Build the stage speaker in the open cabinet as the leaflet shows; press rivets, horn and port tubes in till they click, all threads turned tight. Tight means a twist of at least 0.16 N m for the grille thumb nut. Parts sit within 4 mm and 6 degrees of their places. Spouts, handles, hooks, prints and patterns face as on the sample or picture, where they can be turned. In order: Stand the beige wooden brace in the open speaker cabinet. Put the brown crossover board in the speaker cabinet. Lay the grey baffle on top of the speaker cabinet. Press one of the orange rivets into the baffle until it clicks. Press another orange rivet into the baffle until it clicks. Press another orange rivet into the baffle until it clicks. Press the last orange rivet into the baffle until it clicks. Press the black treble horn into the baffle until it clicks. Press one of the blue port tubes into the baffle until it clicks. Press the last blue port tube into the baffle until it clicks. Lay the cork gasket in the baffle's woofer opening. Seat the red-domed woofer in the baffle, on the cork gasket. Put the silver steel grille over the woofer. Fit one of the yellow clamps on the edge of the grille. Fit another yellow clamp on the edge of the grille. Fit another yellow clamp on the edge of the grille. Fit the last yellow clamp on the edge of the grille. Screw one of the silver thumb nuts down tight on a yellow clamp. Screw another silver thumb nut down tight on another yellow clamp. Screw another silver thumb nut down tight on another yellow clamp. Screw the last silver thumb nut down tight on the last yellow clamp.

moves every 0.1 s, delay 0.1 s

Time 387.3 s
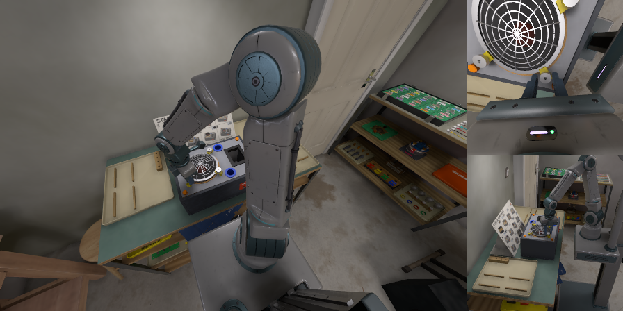C550 R454640332500600501583501445030e516523306

R500500500499441500500
R500500500499442500500
R500500500500442501500
R500500500500441501500
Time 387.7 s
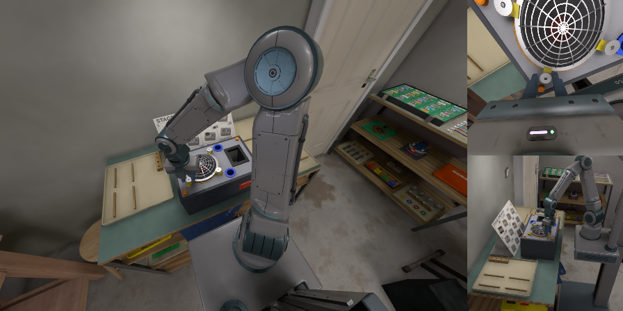C550 R454639332499600500597501524030e523527316

R500501500500441500500
R499501500500442500500
R500500500500446500500
R500500500500464500500
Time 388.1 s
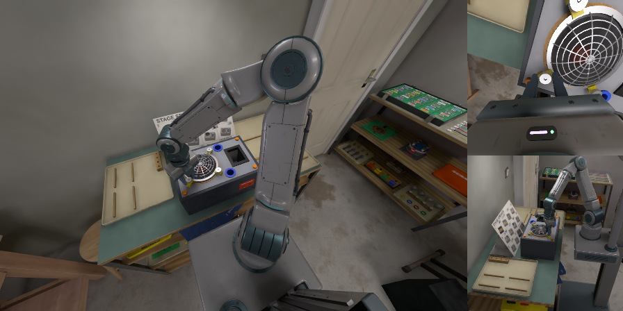C550 R454639332499600499548501588030e530535330

R500500500
hold
hold
R501500500500523500494
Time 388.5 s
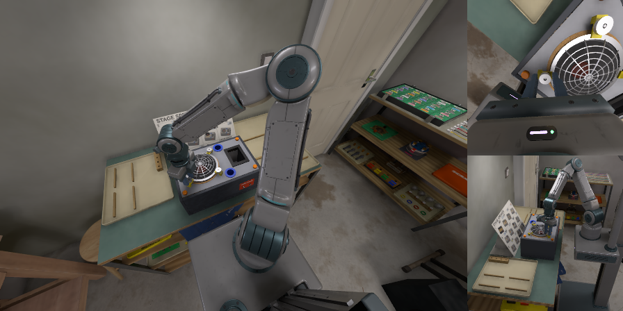C550 R454639332499600499528501596030e531537333

R500500500500546500500
R500500500500558500494
R500500500500559500500
R500500500500560500494
